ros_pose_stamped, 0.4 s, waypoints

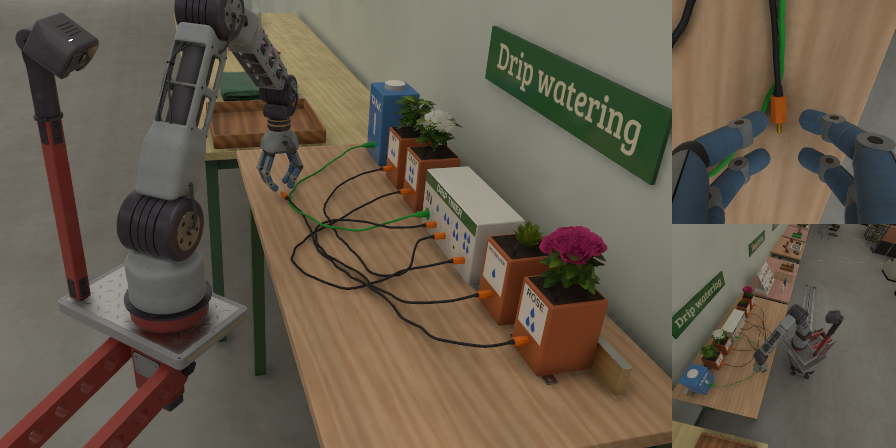R 809 79 40, -2 -3 -100, -86 52 0, 25, tips 18 -20 147, 18 21 147, -18 20 146, -18 -21 146. Base. Camera -491 -859 777, 76 45 -47, 52 -85 4
pose: {position: {x: 0.8094, y: 0.0789, z: 0.0404}, orientation: {x: 0.492, y: -0.871, z: 0.009, w: 0.018}}
gripper: {position: 0.0251}
thumb: {thumb_x: 0.0183, thumb_y: -0.0204, thumb_z: 0.1466}
index: {index_x: 0.0184, index_y: 0.0207, index_z: 0.1468}
middle: {middle_x: -0.0184, middle_y: 0.0201, middle_z: 0.1464}
ring: {ring_x: -0.0184, ring_y: -0.0207, ring_z: 0.1463}
base: {forward: 0.0000, left: 0.0000, turn_left: 0.000}

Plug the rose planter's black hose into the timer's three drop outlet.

pose: {position: {x: 0.8184, y: 0.0988, z: 0.0173}, orientation: {x: 0.488, y: -0.873, z: 0.009, w: 0.018}}
gripper: {position: 0.0253}
index: {index_x: 0.0184, index_y: 0.0205, index_z: 0.1468}
middle: {middle_x: -0.0184, middle_y: 0.0205, middle_z: 0.1465}
ring: {ring_x: -0.0184, ring_y: -0.0211, ring_z: 0.1464}
